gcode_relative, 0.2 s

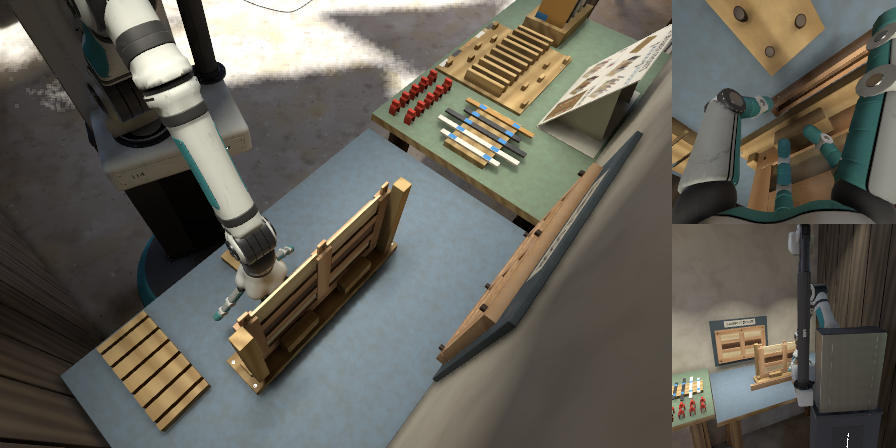R 492 114 89, 0 0 -100, 93 37 0, 52, tips 0 -34 146, 113 -37 129, 20 27 146, -20 27 147, -109 -35 133. Base. Camera 845 70 934, -46 27 -85, 44 89 5

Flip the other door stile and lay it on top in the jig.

G91 G1 X0.6 Y-0.6 Z-16.3 A0.0 B0.0 C0.0 S41.0
M100 (thumb) 0.0 6.5 0.0
M100 (middle) -3.6 -4.3 -0.1
M100 (ring) 3.9 -6.6 0.0
